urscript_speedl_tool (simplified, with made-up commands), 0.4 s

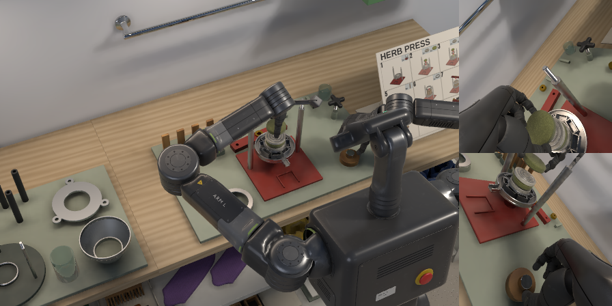R 343 1370 1260, 0 100 -1, -82 0 58, 22, tips 15 21 124, 15 72 125, 6 43 74, -10 40 66, -21 39 59. L 119 1273 1258, 0 100 1, 3 1 -100, 34, tips 15 -12 125, 15 -79 125, 6 -44 68, -10 -41 61, -21 -40 55. Base. Camera 1434, -1 74 67, 100 1 0

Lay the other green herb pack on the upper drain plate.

right: speedl(in_tool([0.000, 0.001, 0.001, 0.00, 0.00, 0.00]), a=5)
right: rq_move(197)
right: set_thumb([0.000, 0.000, 0.000])
right: set_index([0.000, 0.000, 0.000])
right: set_middle([0.000, 0.000, 0.000])
right: set_ring([0.000, 0.000, 0.000])
right: set_little([0.000, 0.000, 0.000])
left: speedl(in_tool([0.003, 0.002, 0.029, -0.02, 0.01, -0.08]), a=5)
left: rq_move(204)
left: set_thumb([0.000, 0.000, 0.000])
left: set_index([0.000, 0.000, 0.000])
left: set_middle([0.000, 0.000, 0.000])
left: set_ring([0.000, 0.000, 0.000])
left: set_little([0.000, 0.000, 0.000])
set_base([0.000, 0.000, 0.000])
